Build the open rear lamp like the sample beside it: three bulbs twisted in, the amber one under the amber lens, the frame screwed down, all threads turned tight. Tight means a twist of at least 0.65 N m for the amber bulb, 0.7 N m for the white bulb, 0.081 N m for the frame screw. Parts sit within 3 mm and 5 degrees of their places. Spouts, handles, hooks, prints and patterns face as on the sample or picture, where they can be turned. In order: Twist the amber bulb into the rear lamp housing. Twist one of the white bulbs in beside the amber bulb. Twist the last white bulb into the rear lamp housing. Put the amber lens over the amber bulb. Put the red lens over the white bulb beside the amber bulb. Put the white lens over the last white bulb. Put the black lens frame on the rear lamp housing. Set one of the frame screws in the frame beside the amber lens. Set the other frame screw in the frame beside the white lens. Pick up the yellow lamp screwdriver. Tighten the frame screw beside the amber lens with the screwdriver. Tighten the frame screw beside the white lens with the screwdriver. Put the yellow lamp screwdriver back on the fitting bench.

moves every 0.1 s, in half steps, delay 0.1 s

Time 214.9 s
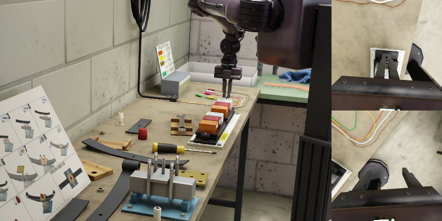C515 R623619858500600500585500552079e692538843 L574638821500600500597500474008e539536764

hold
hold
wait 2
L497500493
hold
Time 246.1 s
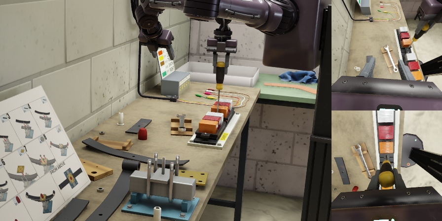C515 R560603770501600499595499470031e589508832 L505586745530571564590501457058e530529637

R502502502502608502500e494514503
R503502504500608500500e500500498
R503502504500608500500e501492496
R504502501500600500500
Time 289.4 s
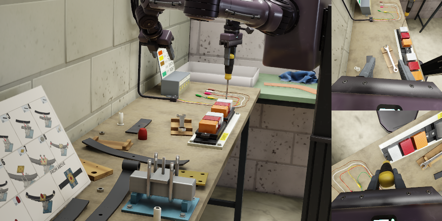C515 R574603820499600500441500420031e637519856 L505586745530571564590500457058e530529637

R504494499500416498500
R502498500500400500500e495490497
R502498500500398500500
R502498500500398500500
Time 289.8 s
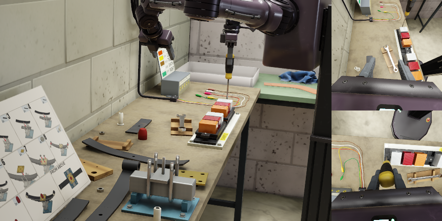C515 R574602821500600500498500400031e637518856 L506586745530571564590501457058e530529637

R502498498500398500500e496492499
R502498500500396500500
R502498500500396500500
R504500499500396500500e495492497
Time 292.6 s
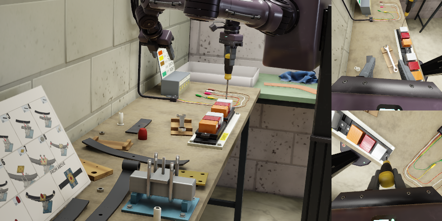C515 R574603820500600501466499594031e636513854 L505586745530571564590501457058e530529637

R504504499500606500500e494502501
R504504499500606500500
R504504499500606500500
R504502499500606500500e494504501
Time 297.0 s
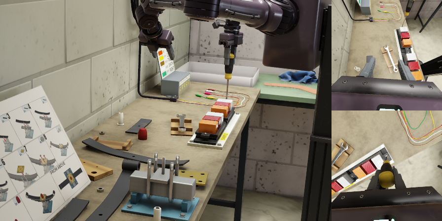C515 R574603820500600500558500582031e637515855 L505586745530571564590501457058e530529637

R502498500500396500500
R504498499500396500500e495492497
R504498499500398500500
R502498500500398500500
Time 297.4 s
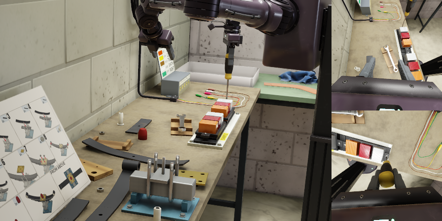C515 R574603820500600500482500598031e636513854 L505586745530571564590501457058e530529637

R502498500498396500500e497490495
R502498500498404500500
R502500500500440500500
R502504500
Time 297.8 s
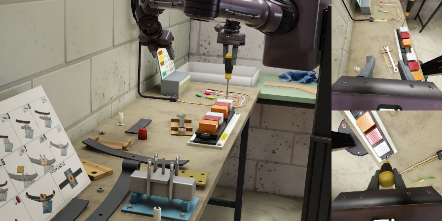C515 R574603821500600500425500566031e637512853 L505586745530571564590500457058e530529637

R502506500
R504506499500508500500
R504504499500544500500
R504504499500582498500
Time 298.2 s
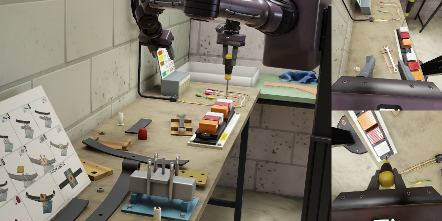C515 R574603821499600500423499564031e637512854 L505586745530571564590501457058e530529637

R504504499500600498500e492502502
R504504499500604500500
R504504499500606500500
R504504499500606500500e496504503
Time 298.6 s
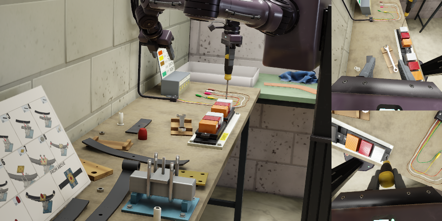C515 R574603820500600500487500599031e636513854 L505586745530571564590501457058e530529637

R504504499500606500500
R504504499500604500500
R504504501500604500500e494504501
R504504501500606500500
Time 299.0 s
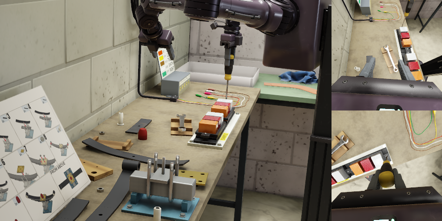C515 R574603820500600500561500579031e636515855 L505586745530571564590501457058e530529637

R504504501500606500500
R504502499500606500500e494502499
R504502499500606498500
R504502499500604498500
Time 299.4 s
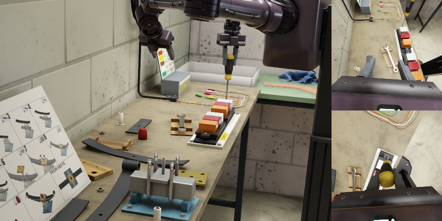C515 R574603820499600500599501512031e637516855 L505586745530571564590500457058e530529637

R504502501500604498500
R504502501500606498500e492500500
R504502499502606498500
R504502499502604498500
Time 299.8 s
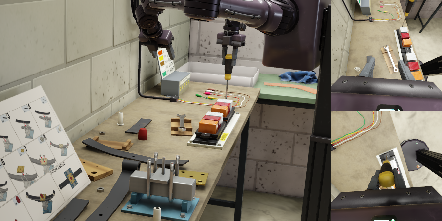C515 R574603820499600500578500438031e637518855 L505586745530571564590501457058e530529637

R506502501500604498500e494502499
R506502501500606498500
R506502499500606498500
R506502499500604498500
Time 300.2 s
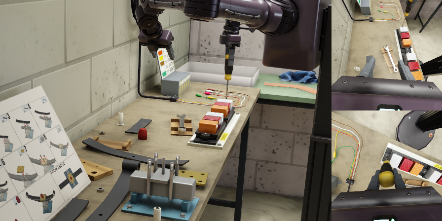C515 R574604820499600500511500401031e637518856 L505586745530571564590500457058e530529637

R506502499500604498500e492498500
R504502499500598498500
R504502499500562498500
R506502499500522498500
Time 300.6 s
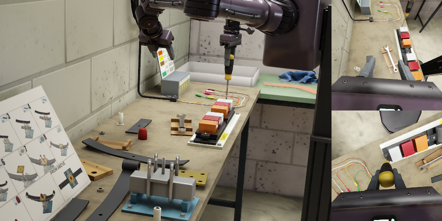C515 R574604820499600500442500418031e637519856 L505586745530571564590501457058e530529637

hold
hold
R504498501
R504494499500494498500
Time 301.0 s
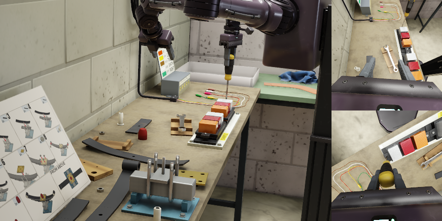C515 R574604820499600500439500421031e637520856 L505586745530571564590501457058e530529637

R504492499500456498500
R504494499500416498500e493490497
R504498499500400498500
R502498500502398500500
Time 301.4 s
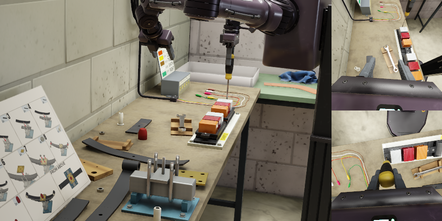C515 R574603820500600500477500403031e637519856 L505586745530571564590501457058e530529637

R502498500500398500500e495492497
R502498500500396500500
R502498500500396500500
R502498498500396500500e496492499
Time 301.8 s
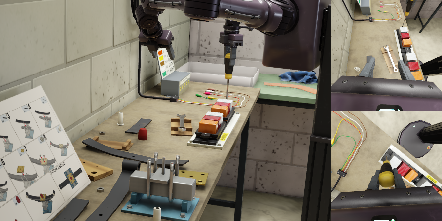C515 R574603821500600500553500415031e637518856 L505586745530571564590500457058e530529637

R502500500500396500500
R502498500500396500500e495490497
R504498499500398500500
R504498499500398500500
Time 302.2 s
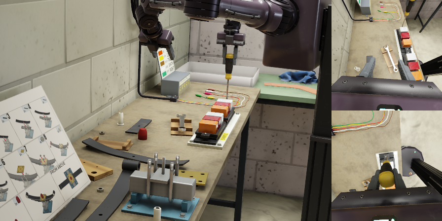C515 R574603821500600500598500479031e636516855 L505586745530571564590501457058e530529637

R502500500500396500500e498496500
R502498500500396500500
R502498498500396500500e498490498
R502500498500396500500
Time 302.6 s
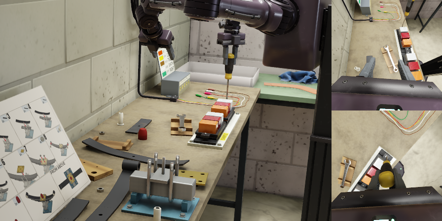C515 R574603821500600500584500555031e636516855 L505586745530571564590501457058e530529637

R502498500500398500500e498494498
R502498500498398500500
R502498500498396500500e499490496
R502500500500396500500
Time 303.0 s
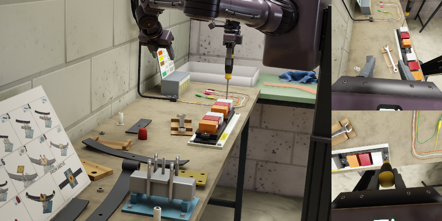C515 R574603820500600500520500598031e637515855 L505586745530571564590500457058e530529637

R502498500500396500500
R502498500500396500500e495492497
R502498500500398500500
R502498500500404500500
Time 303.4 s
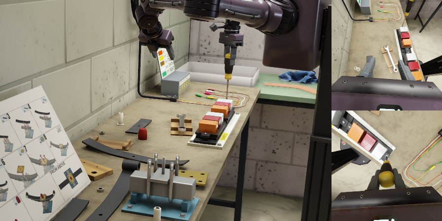C515 R574603821500600500444500583031e637513854 L505586745530571564590501457058e530529637

R504502499500440500500
R502504500
R504504499
R504504499500506498500
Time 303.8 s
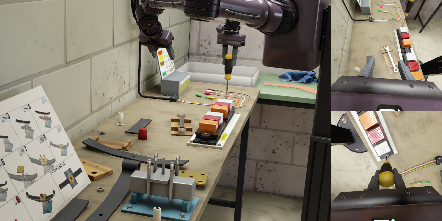C515 R574603821500600500418499558031e637513854 L505586745530571564590501457058e530529637

R504504499500544498500e489496498
R504504499500584500500
R504504499500602500500
R504504499500606500500e494504501
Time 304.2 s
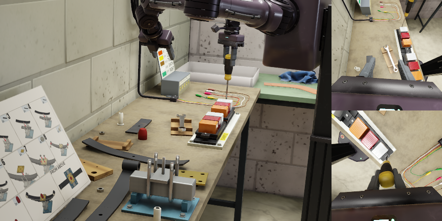C515 R574604820500600501449499586031e636513854 L505586745530571564590501457058e530529637

R504504499500606500500
R504504499500606500500
R504504499500606500500e495506503
R504504501500606500500
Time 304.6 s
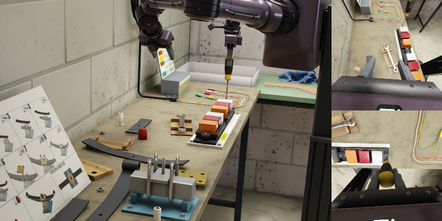C515 R574604820500600500526500597031e636515855 L505586745530571564590501457058e530530637

R504504501500606500500e494502501
R504504501500606500500
R502504500500606500500
R502502500500606498500e492504502
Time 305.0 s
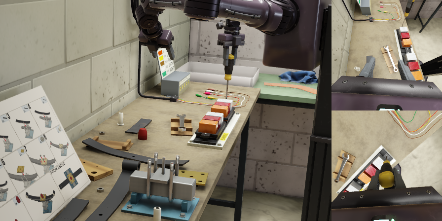C515 R574604820499600500587501550031e637516855 L505586745530571564590501457058e530529637

R502502502500606498500
R504502501500606500500e496500499
R506502499502606500500
R504502499502606500500
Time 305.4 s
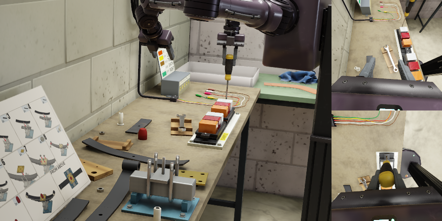C515 R574604820499600500596501473031e637517855 L505586745530571564590500457058e530529637

R504502501500606498500
R504502501500606498500e492500500
R504502501500606498500
R504502499500606498500
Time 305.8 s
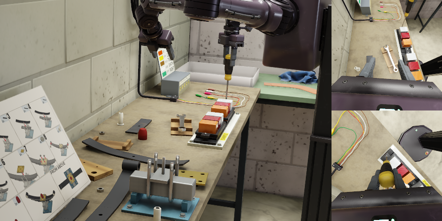C515 R574604820499600500549500413031e637518856 L505586745530571564590500457058e530529637

R504502499500606498500e490500500
R506502499500606498500
R506502499500606498500
R506502499500600498500e492500500
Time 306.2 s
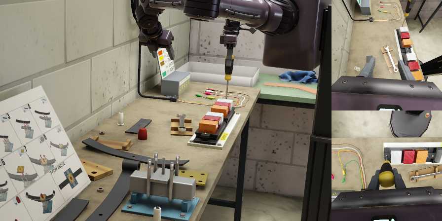C515 R574604820499600500472500404031e637519856 L505586745530571564590501457058e530529637

R504502499500562498500
R504502499500522498500
hold
hold
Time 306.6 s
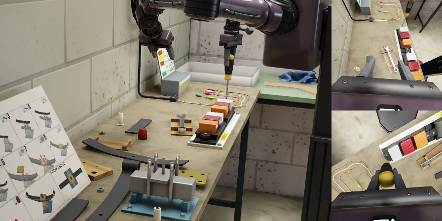C515 R574604820499600501439500421031e636519856 L505586745530571564590501457058e530529637

R506498501
R506494499500494498500
R504492499500458498500
R504494499500418498500
